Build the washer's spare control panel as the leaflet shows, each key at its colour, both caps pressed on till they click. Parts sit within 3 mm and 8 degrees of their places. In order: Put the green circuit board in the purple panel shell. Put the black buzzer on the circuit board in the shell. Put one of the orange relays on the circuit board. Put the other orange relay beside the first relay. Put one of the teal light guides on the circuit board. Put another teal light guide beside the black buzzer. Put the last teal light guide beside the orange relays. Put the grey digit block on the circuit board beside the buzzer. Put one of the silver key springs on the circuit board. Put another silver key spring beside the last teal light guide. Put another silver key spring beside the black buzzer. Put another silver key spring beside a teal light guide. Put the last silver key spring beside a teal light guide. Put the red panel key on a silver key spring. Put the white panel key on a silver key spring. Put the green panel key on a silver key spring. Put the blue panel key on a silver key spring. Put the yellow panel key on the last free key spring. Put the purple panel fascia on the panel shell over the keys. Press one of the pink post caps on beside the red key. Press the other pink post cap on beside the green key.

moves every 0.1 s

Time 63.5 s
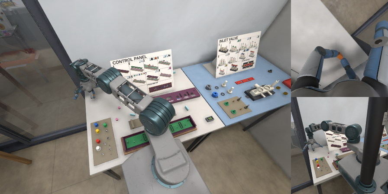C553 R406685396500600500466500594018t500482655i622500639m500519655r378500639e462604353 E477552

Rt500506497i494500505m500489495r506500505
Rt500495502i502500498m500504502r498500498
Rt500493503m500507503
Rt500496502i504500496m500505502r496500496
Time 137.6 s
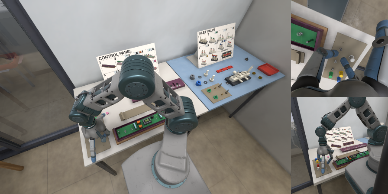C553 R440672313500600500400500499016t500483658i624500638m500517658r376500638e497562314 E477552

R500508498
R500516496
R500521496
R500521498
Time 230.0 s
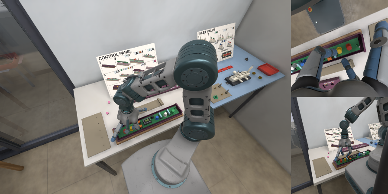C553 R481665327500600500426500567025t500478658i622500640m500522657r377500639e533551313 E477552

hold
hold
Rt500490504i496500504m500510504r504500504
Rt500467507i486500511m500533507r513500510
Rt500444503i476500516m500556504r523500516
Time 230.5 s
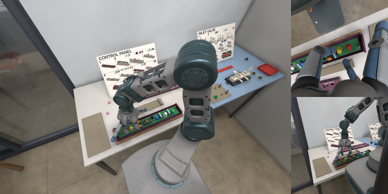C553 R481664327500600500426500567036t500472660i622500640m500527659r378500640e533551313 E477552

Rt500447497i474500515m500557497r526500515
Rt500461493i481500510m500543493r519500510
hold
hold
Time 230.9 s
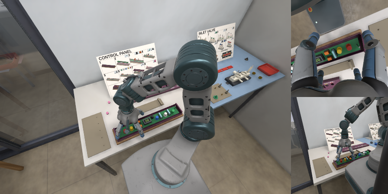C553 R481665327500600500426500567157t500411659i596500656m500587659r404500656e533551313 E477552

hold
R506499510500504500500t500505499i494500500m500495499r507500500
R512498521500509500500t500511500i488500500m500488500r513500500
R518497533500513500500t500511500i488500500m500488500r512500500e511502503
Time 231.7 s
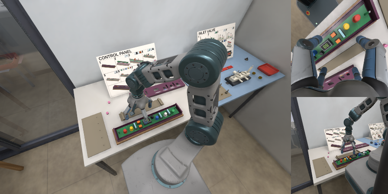C553 R492662347500600499447501585136t500422658i577500659m500577658r423500659e539552317 E477552

R526495547501519500500t500517501i474500500m500474500r526500500
R526495547501519500500t500502500i497500500m500496500r504500500
R526495547500520499500t500493498i510500498m500510498r489500498
R526495547500520500500t500489498r483500498
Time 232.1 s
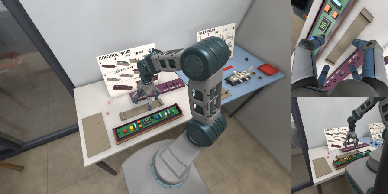C553 R503660367500600499473501596113t500431659i564500659m500563659r437500659e542554324 E477552

R525495547501519500500
R526495547501519499500
R526495547501519499500m500502500e505512522
R525495547501519500500
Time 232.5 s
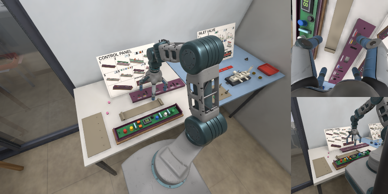C553 R516658390500600499505501600135t500423657i577500657m500577657r423500657e544558333 E477552

R526495546501519500500
R523496542501517500500
R519497536501514500500
R515497526501511500500
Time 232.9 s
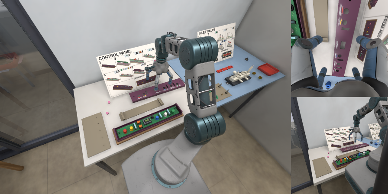C553 R526656407499600499530501595136t500423657i577500657m500578657r423500657e545563344 E477552

R510498518501508499500
R505499511500504499500
R502499506500502500500
hold
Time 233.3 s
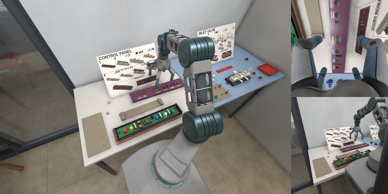C553 R528655413500600499537501593136t500423657i577500657m500578657r423500657e546565348 E477552

hold
hold
hold
hold
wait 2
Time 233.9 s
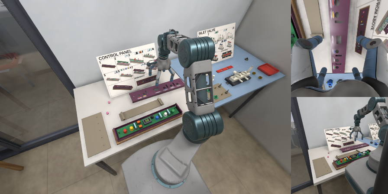C553 R528655413500600499537501593136t500423657i577500657m500578657r423500657e546565348 E477552

R498511498
R496523495501501500500
R495533494501502499500
R495536494
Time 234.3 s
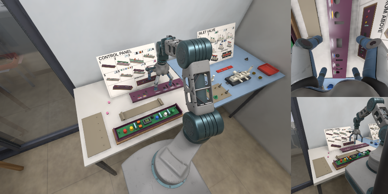C553 R527665411500600500539500592136t500423657i577500657m500578657r423500657e544566349 E477552

R496535495
R498531498e499514507
R499526499
R500524500
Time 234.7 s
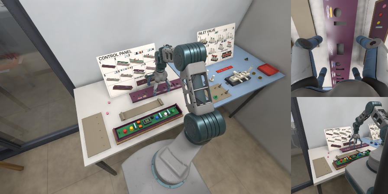C553 R526679410501600500539500592136t500423657i577500657m500578657r423500657e543572353 E477552

R499520500
R500516500
R501509500
hold
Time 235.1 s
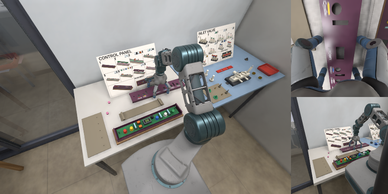C553 R526684410500600500539500592136t500423657i577500657m500578657r423500657e542575355 E477552

hold
hold
Rt500506500i495500500m500494500r506500500
hold
Rt500506500i495500500r506500500
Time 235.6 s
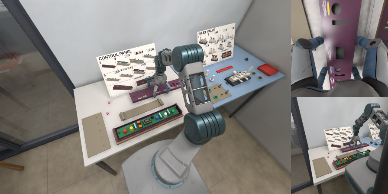C553 R526684410500600500539500592127t500428657i574500657m500573657r427500657e542575355 E477552

Rt500506500i494500500m500494500r506500500
Rt500506500i494500500m500494500r506500500
Rt500501500i499500500m500498500r501500500
Rt500504501i494500501m500494501r506500501
Rt500507501i488500501m500488501r511500501
Rt500510501i485500501m500485501r514500501
hold
hold
Rt500508500
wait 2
R498489496
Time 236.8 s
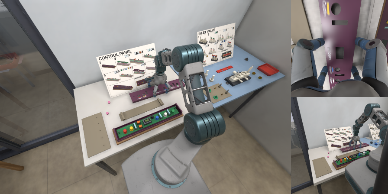C553 R526684410500600500539500592119t500432657i570500658m500570657r431500658e542575355 E477552

R494479491
R487476481
R480480471
R477482466500499500500
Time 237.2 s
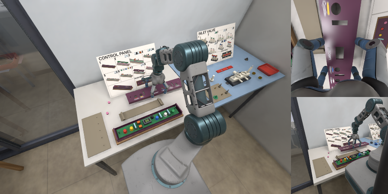C553 R521676403500600501539499592119t500432657i570500658m500570657r431500658e541568348 E477552

R477483464
R477484464499499500500
R476484465499499500500
R476484465499498500500
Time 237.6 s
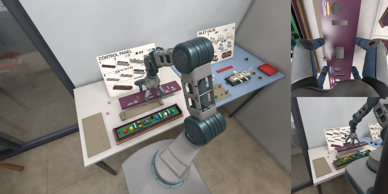C553 R510668386500600501538499593119t500432657i570500658m500570657r431500658e539560337 E477552

R477484465e499490476
R477484465
R478485465499499500500
R482492465
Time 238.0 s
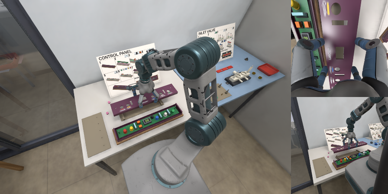C553 R501662371501600501536499593119t500432657i570500658m500570657r431500658e539556327 E477552

R489500467
R497506474500499501500
R501509483
R502507491
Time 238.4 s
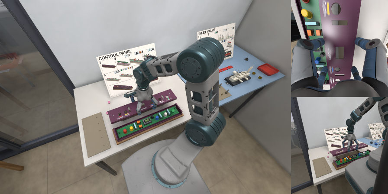C553 R499665361500600501535499594119t500432657i570500658m500570657r431500658e539554322 E477552

R501504496
R501501498
hold
R500499500
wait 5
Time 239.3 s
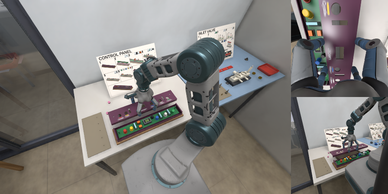C553 R500666360500600501535500594119t500432657i570500658m500570657r431500658e539554321 E477552

hold
R504500491
R508500481
R511499475500500499500
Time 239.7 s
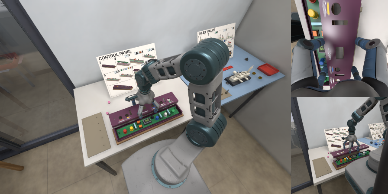C553 R501666357500600501535499594119t500432657i570500658m500570657r431500658e541553319 E477552

R512500473
R512501473
R512503474
R509507480499500500500
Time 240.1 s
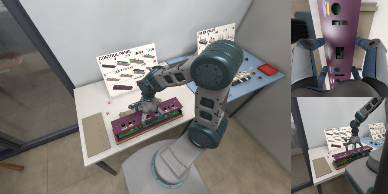C553 R506666346501600501535499594119t500432657i570500658m500570657r431500658e545550312 E477552

R505511487
R503511492
R503509495
R502505497
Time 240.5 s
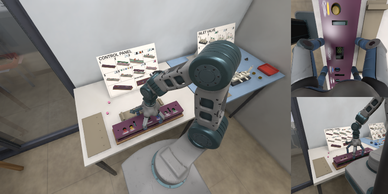C553 R508671341501600500535500594119t500432657i570500658m500570657r431500658e545551312 E477552

hold
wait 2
R500502500
R500504500
R500506500
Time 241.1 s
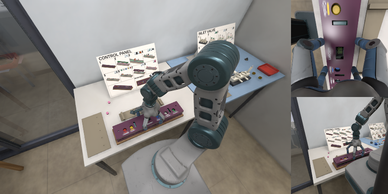C553 R508672341501600500535500594119t500432657i570500658m500570657r431500658e544551313 E477552

R500506500
R500506500
R500498500
hold
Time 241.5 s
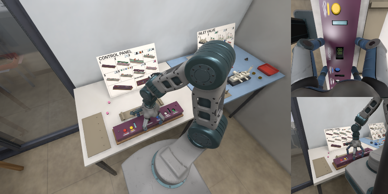C553 R508673341502600501535499594119t500432657i570500658m500570657r431500658e543552314 E477552

hold
R500500500
hold
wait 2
R499500501
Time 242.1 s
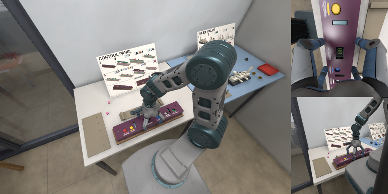C553 R508673341501600501535499594119t500432657i570500658m500570657r431500658e543551314 E477552

hold
hold
R499500500
hold
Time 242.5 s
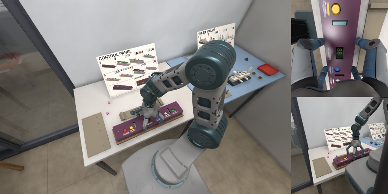C553 R508674341501600500535500594119t500432657i570500658m500570657r431500658e543552314 E477552

R499501499
R500501499
R500501499
R501501499
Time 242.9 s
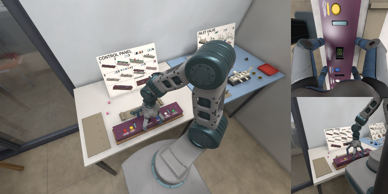C553 R508674341500600500535500594119t500432657i570500658m500570657r431500658e542552314 E477552

R501501499
hold
R501501500
hold
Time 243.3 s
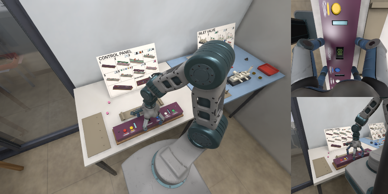C553 R508675341501600500535500594119t500432657i570500658m500570657r431500658e542552314 E477552

R501501501
hold
R500501501
hold
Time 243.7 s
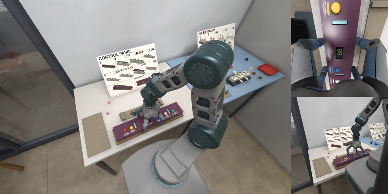C553 R508675341501600500535500594119t500432657i570500658m500570658r431500658e542552315 E477552

R499501500m501487500
Rm501487500
Rm501487500
Rm501487500
Rm501487500
Rm501487500
Rm501487500
R500500500m501487500
Rm501487500
Rm501487500
Rm501487500
Rm501487500
R500500500t500507500i489500500m501489500r511500500
Rt500503500i495500500m500495500r504500500
R500499500t500499500i501500500m500501500r499500500
Rt500497500i503500500m500503500r497500500
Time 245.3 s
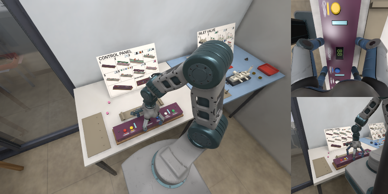C553 R508676341500600500535500594122t500430657i571500657m500571657r430500658e542552315 E477552

Rt500495500i505500500m500505500r495500500
Rt500493500i506500500m500506500r493500500
Rt500494500i505500500m500505500
R500499500t500504500i496500500m500496500r503500500
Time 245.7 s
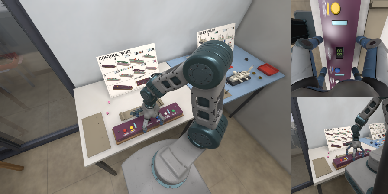C553 R508675341501600500535500594134t500423657i577500657m500577657r424500658e542552315 E477552

R498491500t500512500i488500500m500488500r511500500
R495480501t500512500i488500500
R480477505t500499500i488500500m500488500r511500500
R463482509t500495500i488500500m500488500r511500500
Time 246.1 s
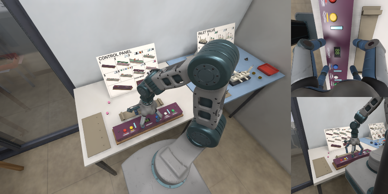C553 R502668343500600500535500594112t500432658i563500657m500563658r436500658e543551313 E477552

R451491512i488500500m500488500r511500500
R447498513i488500500m500488500r512500500
R446502513i488500500m500488500r512500500
R445504514i488500500m500488500r512500500
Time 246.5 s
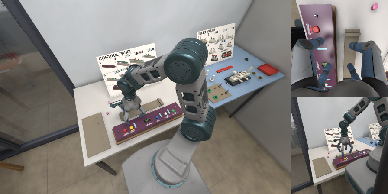C553 R483667347501600500535500594103t500429657i551500658m500551658r448500658e529554321 E477552

R444504514i488500500m500488500r512500500
R445503513i488500500m500488500r513500500
R445503513i488500500m500487500r513500500
R446503513i488500500m500488500r513500500e462519513
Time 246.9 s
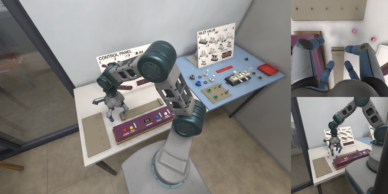C553 R457668354501600500535500594086t500429657i535500658m500535658r465500658e511560328 E477552

R450503512i488500500m500487500r513500500
R456504511t500503500i492500499m500492499r508500499
R469508508t500516500i483500492m500483492r517500492
R483513504t500508500i495500500m500496500r505500500
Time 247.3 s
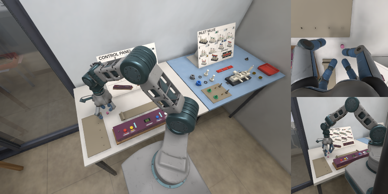C553 R441671357501600500535500594062t500438658i520500654m500520654r480500655e497567333 E477552

R494511502t500512500
R498507501t500512500
Rt500512500
Rt500512500
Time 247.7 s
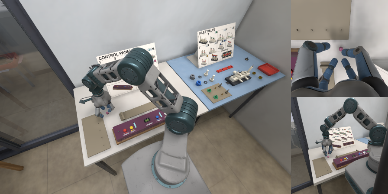C553 R439673358501600500535500594052t500451658i522500657m500522658r478500658e494569334 E477552

Rt500512500
Rt500512500
Rt500513500
Rt500513500
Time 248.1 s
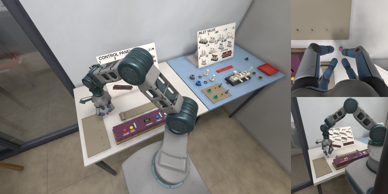C553 R439673358501600500535500594039t500464658i522500658m500522658r478500658e494569334 E477552

Rt500513500
Rt500506498i491500496m500490496r509500496
Rt500513493i477500488m500477488r523500488
Rt500502499i498500499m500498499r502500499
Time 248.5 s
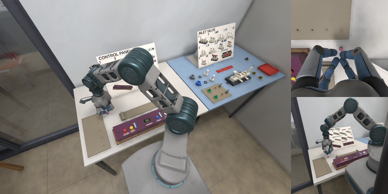C553 R439673358501600500535500594016t500478655i513500654m500513654r487500654e494569334 E477552

R500501500t500507498i495500497m500495497r505500497
R498506501t500509497i489500494m500488493r511500493
R495514502500500501500t500509496i488500493m500487493r512500493
R495520502t500494504i511500505m500510505r488500505
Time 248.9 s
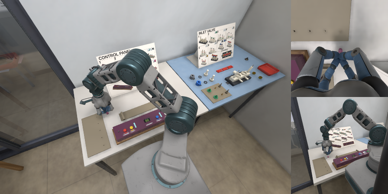C553 R438676358500600500535500594005t500487652i509500652m500511653r491500652e493570334 E477552

R497521502m500511505
R499518501i511500505r489500505
R500514501
R500508500
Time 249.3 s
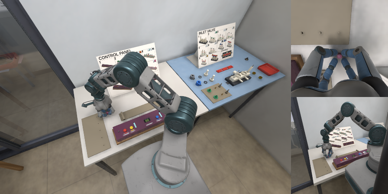C553 R438684359500600500535500594023t500479657i521500657m500521657r479500657e490574336 E477552

hold
hold
hold
Rt500504500i495500500m500495500r505500500
hold
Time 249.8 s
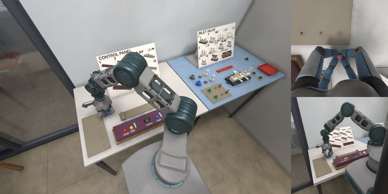C553 R438685359500600500535500594020t500480657i519500657m500520658r481500658e489574336 E477552

Rt500505500i495500500m500495500r505500500
Rt500505500i495500500m500495500r505500500
Rt500505500i495500500m500495500r505500500
Rt500501500i498500499m500498499r502500499
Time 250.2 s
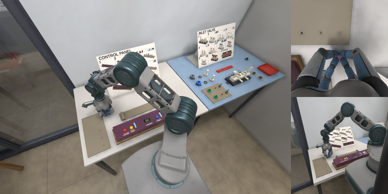C553 R438684359500600500535500594013t500484658i516500658m500516659r484500659e489574336 E477552

Rt500503497i493500496m500493496r507500496
Rt500506495i489500493m500489493r511500493
Rt500508496i488500493m500488493r513500493
Rt500507497r512500494
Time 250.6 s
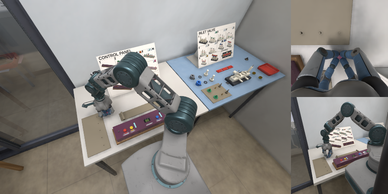C553 R438685359500600500535500594011t500485656i515500657m500515657r485500657e489574336 E477552

hold
hold
R503489497
R508478491500501500500
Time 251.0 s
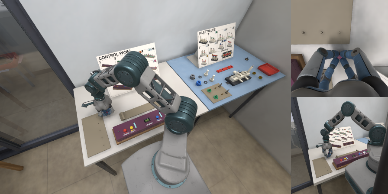C553 R439682358500600500535500594011t500485657i515500657m500515657r485500657e491573335 E477552

R519475479500503500500
R529478467500504500500e532477479
R535480461500505500500e536477475
R537481459500505500500e537478474
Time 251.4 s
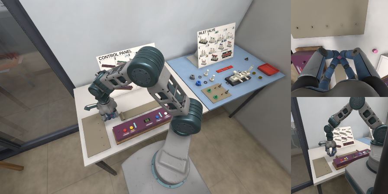C553 R449674346499600501540500592011t500485657i515500657m500515657r485500657e503564327 E477552

R536482459499505499500
R536482460499505499500
R533483463499505499500
R528487467499504499500
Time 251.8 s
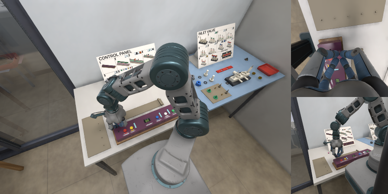C553 R464667330499600501547500588011t500485657i515500657m500515657r485500657e518555317 E477552

R515495475499503499500
R503503484
R497506492
R497505496
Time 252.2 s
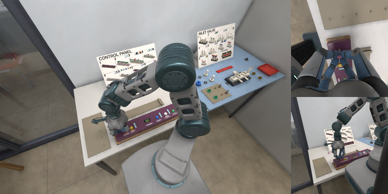C553 R467667322500600500549500587011t500485657i515500657m500515657r485500657e521554314 E477552

R498502499
hold
hold
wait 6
R499500500
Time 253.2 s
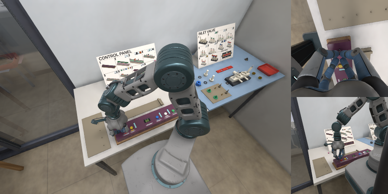C553 R467667322500600500549500587011t500485657i515500657m500515657r485500657e520554314 E477552

R497501499
R495503499
R495503499
R495503499
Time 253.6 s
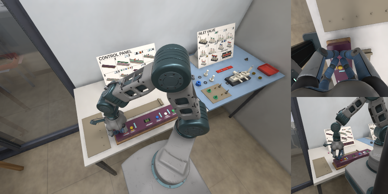C553 R465668322500600500549500587011t500485657i515500657m500515657r485500657e519555314 E477552

R496503499
R497505499
R499505499
R500505500
